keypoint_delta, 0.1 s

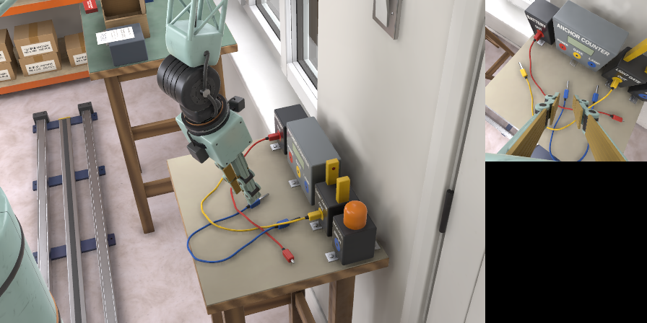R -60 888 959, 22 96 19, 65 0 -76, 36. Camera 1758, -5 65 76, 100 7 0

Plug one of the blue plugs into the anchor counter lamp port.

R503518504508499491493499507
